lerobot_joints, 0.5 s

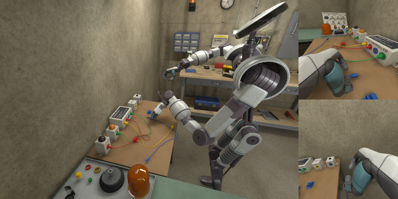R joints 73 90 -79 119 62 -24 78, 604 -402 216, 22 60 -77, 94 -35 -1, 12, tips 24 36 133, 26 81 135, 9 54 93. L joints 36 5 -46 97 -29 -112 129, 663 23 18, 52 -2 -85, -4 -100 0, 11, tips 24 -36 133, 26 -81 135, 8 -54 93. Torso joints 547. Base. Camera 388 1070 803, 24 -84 -49, -96 -27 -1
{"right_j1.pos": 72.6, "right_j2.pos": 89.9, "right_j3.pos": -78.9, "right_j4.pos": 118.5, "right_j5.pos": 62.2, "right_j6.pos": -23.9, "right_j7.pos": 78.2, "right_grip.pos": 10, "right_thumb_x.pos": 24.5, "right_thumb_y.pos": 35.6, "right_thumb_z.pos": 133.3, "right_index_x.pos": 25.9, "right_index_y.pos": 81.0, "right_index_z.pos": 135.1, "right_middle_x.pos": 8.9, "right_middle_y.pos": 54.0, "right_middle_z.pos": 92.8, "left_j1.pos": 35.5, "left_j2.pos": 5.3, "left_j3.pos": -45.8, "left_j4.pos": 96.9, "left_j5.pos": -29.0, "left_j6.pos": -112.1, "left_j7.pos": 129.2, "left_grip.pos": 10, "left_thumb_x.pos": 23.6, "left_thumb_y.pos": -35.8, "left_thumb_z.pos": 133.3, "left_index_x.pos": 26.2, "left_index_y.pos": -80.8, "left_index_z.pos": 135.4, "left_middle_x.pos": 8.5, "left_middle_y.pos": -54.3, "left_middle_z.pos": 92.7, "t1.pos": 547.4, "forward.pos": 0.0, "left.pos": 0.0, "turn_left.pos": 0.0}

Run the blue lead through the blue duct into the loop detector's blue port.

{"right_j1.pos": 72.6, "right_j2.pos": 89.9, "right_j3.pos": -78.9, "right_j4.pos": 118.5, "right_j5.pos": 62.3, "right_j6.pos": -23.9, "right_j7.pos": 78.0, "right_grip.pos": 10, "right_thumb_x.pos": 24.5, "right_thumb_y.pos": 35.7, "right_thumb_z.pos": 133.3, "right_index_x.pos": 25.9, "right_index_y.pos": 81.4, "right_index_z.pos": 135.0, "right_middle_x.pos": 8.9, "right_middle_y.pos": 54.0, "right_middle_z.pos": 92.9, "left_j1.pos": 36.7, "left_j2.pos": 4.3, "left_j3.pos": -45.8, "left_j4.pos": 91.6, "left_j5.pos": -28.1, "left_j6.pos": -108.9, "left_j7.pos": 131.4, "left_grip.pos": 10, "left_thumb_x.pos": 23.6, "left_thumb_y.pos": -35.9, "left_thumb_z.pos": 133.2, "left_index_x.pos": 25.4, "left_index_y.pos": -81.5, "left_index_z.pos": 135.2, "left_middle_x.pos": 8.5, "left_middle_y.pos": -54.7, "left_middle_z.pos": 92.3, "t1.pos": 547.3, "forward.pos": 0.0, "left.pos": -0.1, "turn_left.pos": 0.0}
